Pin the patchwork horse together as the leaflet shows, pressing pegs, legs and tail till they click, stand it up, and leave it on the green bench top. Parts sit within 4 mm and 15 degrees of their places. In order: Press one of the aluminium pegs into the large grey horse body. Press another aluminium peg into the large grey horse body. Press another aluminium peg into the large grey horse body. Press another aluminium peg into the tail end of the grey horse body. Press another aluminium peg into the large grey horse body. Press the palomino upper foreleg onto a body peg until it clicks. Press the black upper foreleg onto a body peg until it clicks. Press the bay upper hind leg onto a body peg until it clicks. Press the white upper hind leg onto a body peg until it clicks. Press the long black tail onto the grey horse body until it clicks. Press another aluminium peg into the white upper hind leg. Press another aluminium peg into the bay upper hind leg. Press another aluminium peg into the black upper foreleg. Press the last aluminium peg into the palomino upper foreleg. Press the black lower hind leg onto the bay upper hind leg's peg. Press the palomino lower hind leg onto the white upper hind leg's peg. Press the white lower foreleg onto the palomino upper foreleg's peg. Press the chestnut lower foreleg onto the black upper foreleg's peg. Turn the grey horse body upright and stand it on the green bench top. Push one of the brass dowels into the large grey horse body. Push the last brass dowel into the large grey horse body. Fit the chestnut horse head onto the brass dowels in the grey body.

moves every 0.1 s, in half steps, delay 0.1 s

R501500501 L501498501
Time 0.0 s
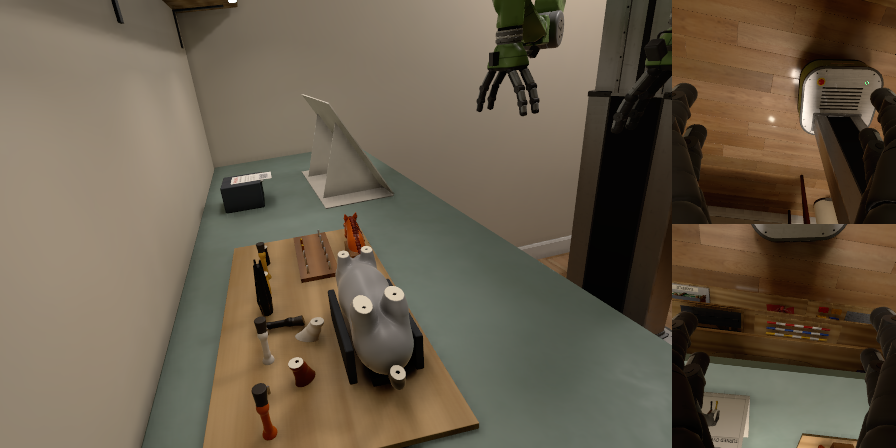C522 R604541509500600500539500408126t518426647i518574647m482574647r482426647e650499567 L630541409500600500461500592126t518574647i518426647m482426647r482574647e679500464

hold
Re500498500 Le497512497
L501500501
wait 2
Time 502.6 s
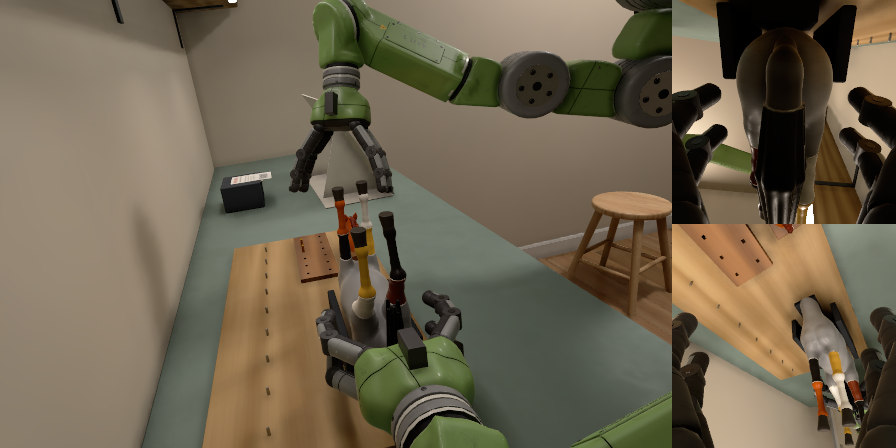C522 R497547402489594467594500467126t518426646i518574646m482574647r482426647e576518415 L506568338486517598401500485096t518556647i518444647m482444647r482556646e586533298

hold
hold
L504498498t500497500m500501500r500499500
L504498496t500493500i500504500m500504500r500495500
L506498494
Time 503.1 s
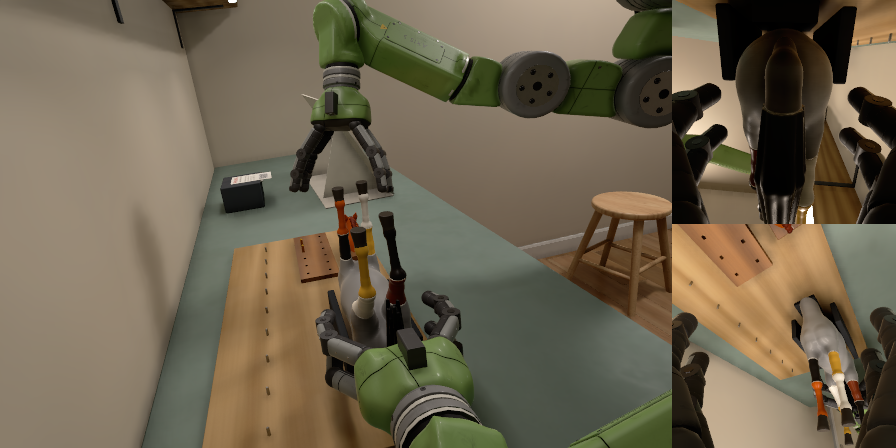C522 R497547402489594467594500467126t518426646i518574646m482574647r482426647e576518415 L506568338486517598401500485096t518556647i518444647m482444647r482556646e586533297

L506498496t500497500m500504500r500495500
L504498498i500504500m500505500r500495500
Li500504500r500495500
Lt500499500i500504500m500505500r500495500
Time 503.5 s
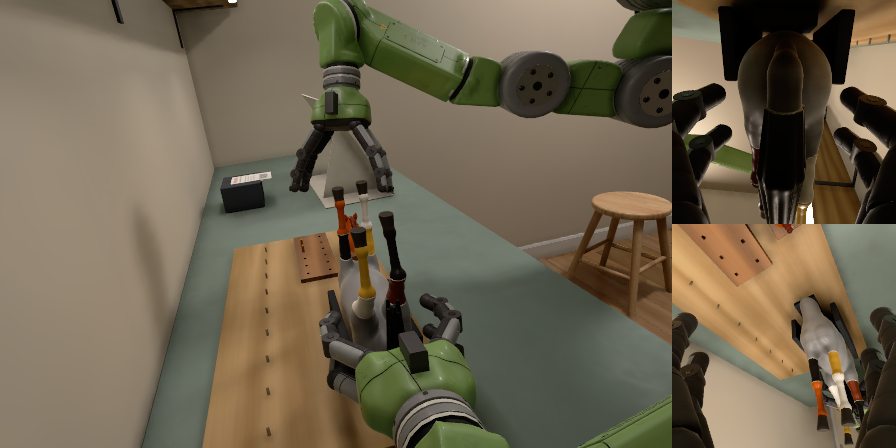C522 R497547402489594467594500467126t518426646i518574646m482574647r482426647e576518415 L506568338486517598401500485087t518551647i518448647m482448647r482551646e586533297

Lt500497500i500504500m500505500r500495500
Li500504500m500505500r500495500
Lt500497500i500504500m500505500r500495500
Lt500497500i500505500m500505500r500495500
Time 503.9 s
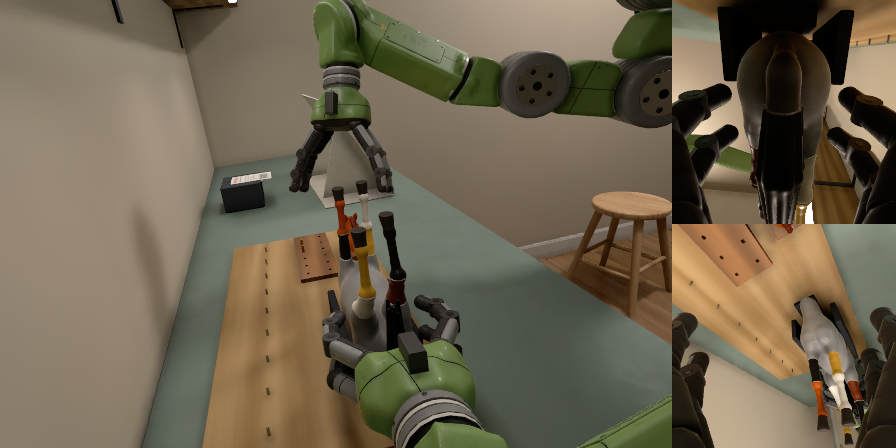C522 R497547402489594467594500467126t518426646i518574646m482574647r482426647e576518415 L506568338486517598401500485080t518548647i518453647m482454647r482545646e586533297

Lt500497500i500505500m500505500r500495500
Lt500497500i500505500m500505500r500495500
Lt500496500i500505500m500505500r500495500
Lt500496500i500505500m500505500r500495500
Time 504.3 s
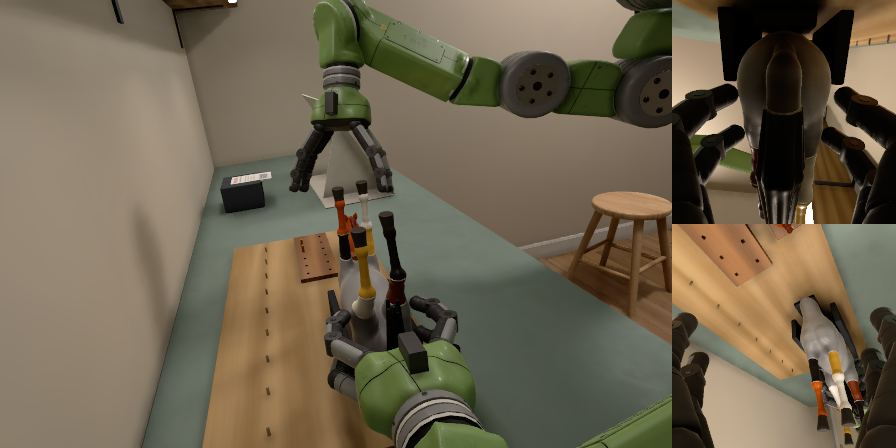C522 R497547402489594467594500467126t518426646i518574646m482574647r482426647e576518415 L506568338486517598401500485071t518545647i518458647m482459647r482540646e586533297

Lt500495500i500505500m500505500r500495500
Lt500495500i500500499m500500499r500500501
Lt500495500i500499500m500499500r500501500
Lt500500499i500501500m500501500r500499500
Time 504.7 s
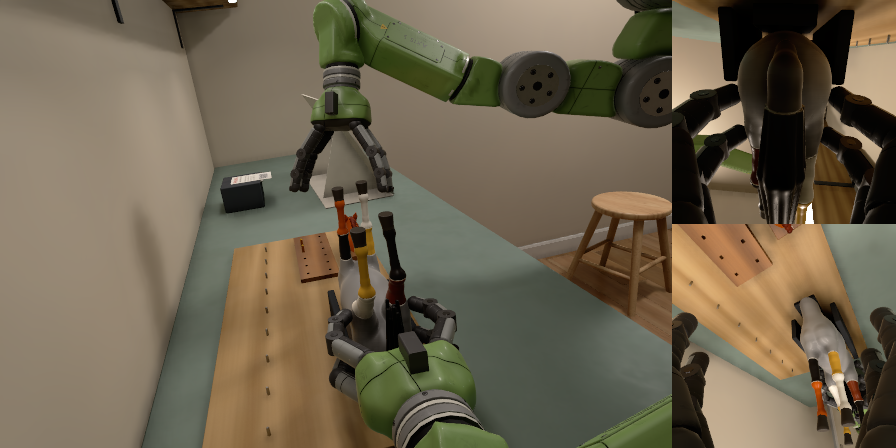C522 R497547402489594467594500467126t518426646i518574646m482574647r482426647e576518415 L506568338486517598401500485064t518540647i518460647m482461647r482538647e586533297

Lt500489498i500519497m500519497r500482497
Lt500478494i500536490m500536490r500466490
Lt500469491i500546483m500545483r500455483
Li500543484
hold
L506498498
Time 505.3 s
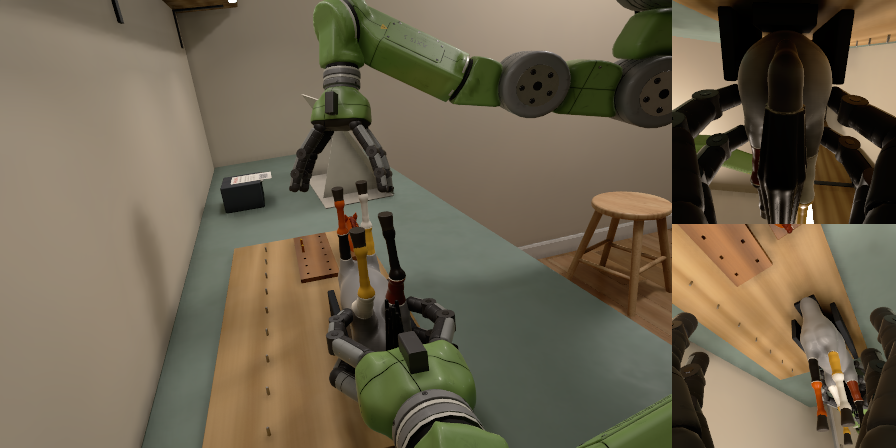C522 R497547402489594467594500467126t518426646i518574646m482574647r482426647e576518415 L506568338486517598401500485058t519537646i518463646m482464646r482536646e586533297

hold
L506496500
hold
hold
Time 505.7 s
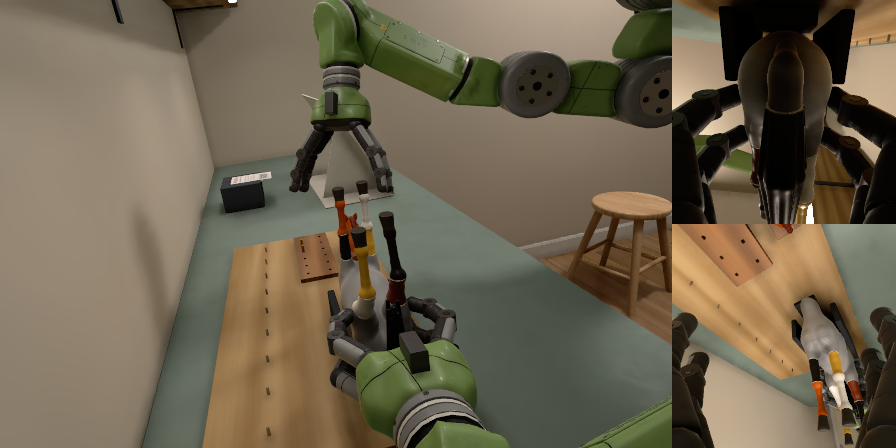C522 R497547402489594467594500467126t518426646i518574646m482574647r482426647e576518415 L507568338485517597401500485058t519537646i518463646m482464646r482536646e586533297

hold
R504492500e500488500 L506490500e492482497
R504480500e500478500 L506480500e492470497
R504468498e498468500 L506466500e492460497
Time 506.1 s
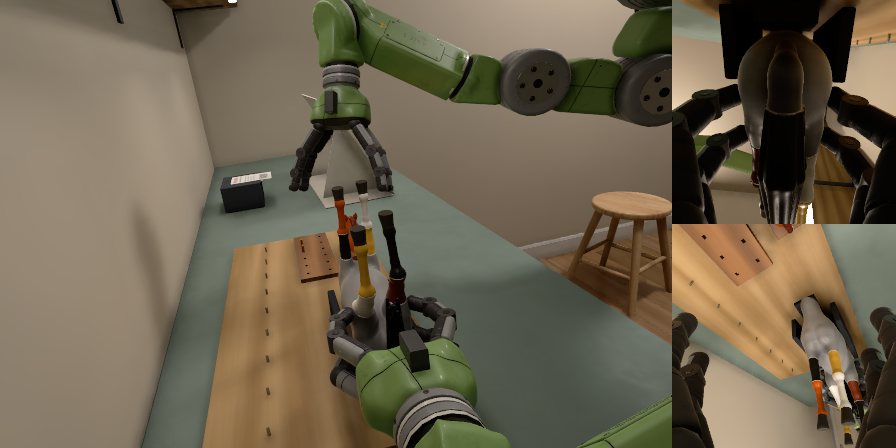C522 R497546402489594467594500467126t518426646i518574646m482574647r482426647e576517415 L506567338486517598401500485058t519537646i518463646m482464646r482536646e586533297

R504458498e496460500 L506456500e494452498
R502448500e496452500 L506444498e496452498
R502440500e494446500 L504436498e502456500
R504444498e496450500 L504440500e500458500
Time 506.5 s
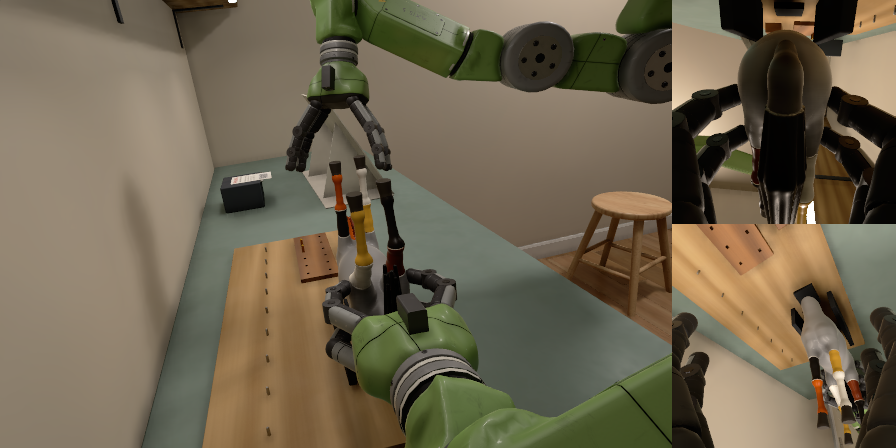C522 R497535402489594467594500467126t518426646i518574646m482574647r482426647e576505415 L506556337486517597401500485058t519537646i518463646m482464646r482536646e587523297

R504452498e496456500 L506450500e496454500
R502456500e496458500 L506454500e494450498
R502456500e496458500 L504454500e492448497
R504456500e498458500 L504454500e494448498
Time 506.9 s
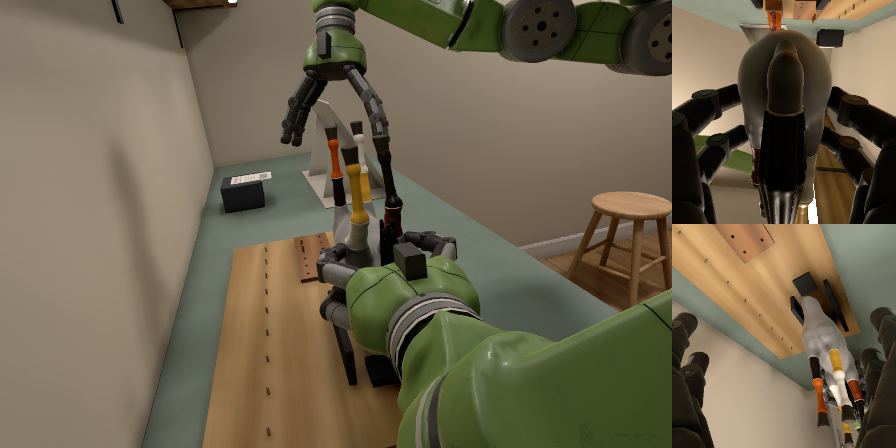C522 R497526402489594467594500467126t518426646i518574646m482574647r482426647e576498415 L507547337486517597401500485058t519537646i518463646m482464646r482536646e587516297

R504454498e498456500 L506452500502500500500e496452498
R504454498e496456500 L506452498e496452498
R504458498e496460500 L506454498e494452498
R504458500e496460500 L504454498e494452498
